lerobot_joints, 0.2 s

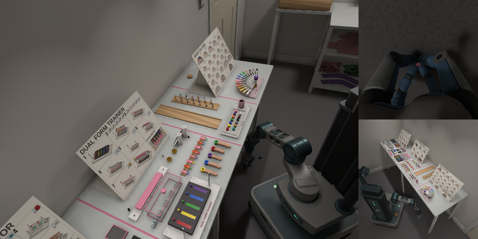R joints 108 -21 98 63 0 19 -81, 26 -538 18, 0 0 -100, 99 -10 0, 9, tips 0 -14 157, 14 0 158, 0 14 157, -14 0 157. Torso joints 102. Base. Camera 851 454 1721, -20 -71 -68, -93 36 -10
{"j1.pos": 107.8, "j2.pos": -20.6, "j3.pos": 98.4, "j4.pos": 62.9, "j5.pos": 0.2, "j6.pos": 18.6, "j7.pos": -81.4, "grip.pos": 6, "thumb_x.pos": 0.0, "thumb_y.pos": -13.9, "thumb_z.pos": 157.2, "index_x.pos": 14.4, "index_y.pos": 0.0, "index_z.pos": 157.7, "middle_x.pos": 0.0, "middle_y.pos": 14.3, "middle_z.pos": 157.2, "ring_x.pos": -13.9, "ring_y.pos": 0.0, "ring_z.pos": 157.2, "t1.pos": 102.1, "forward.pos": 0.0, "left.pos": 0.0, "turn_left.pos": 0.0}

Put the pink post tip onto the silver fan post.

{"j1.pos": 108.1, "j2.pos": -21.0, "j3.pos": 96.9, "j4.pos": 65.0, "j5.pos": 0.2, "j6.pos": 18.0, "j7.pos": -81.3, "grip.pos": 0, "thumb_x.pos": 0.0, "thumb_y.pos": -9.7, "thumb_z.pos": 155.1, "index_x.pos": 6.4, "index_y.pos": 0.0, "index_z.pos": 153.6, "middle_x.pos": 0.0, "middle_y.pos": 6.6, "middle_z.pos": 153.1, "ring_x.pos": -6.1, "ring_y.pos": 0.0, "ring_z.pos": 153.2, "t1.pos": 102.1, "forward.pos": 0.1, "left.pos": 0.0, "turn_left.pos": 0.0}
